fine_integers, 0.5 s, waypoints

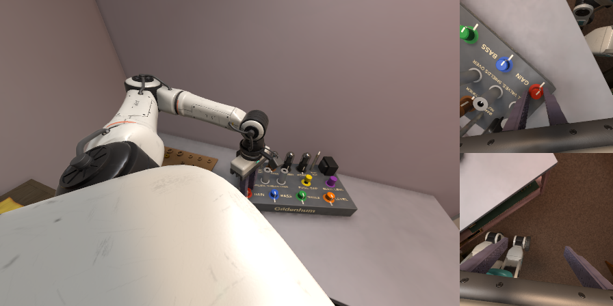R 330 -260 1093, 0 0 -100, 0 -100 0, 128. L 323 342 887, 1 0 -100, -95 -31 -1, 32. Base. Head 62 40. Camera 110 75 1337, 36 68 -64, 88 -47 0
32985,-26035,109269,31412,-5,5,12800,32284,34186,88717,-25405,18400,-77,3189,0,0,0,10815,6973

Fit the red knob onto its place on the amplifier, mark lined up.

32987,-26035,109248,31412,-5,4,12800,32308,34196,88841,-25420,18395,-75,0,4,-1,-3,10813,6973
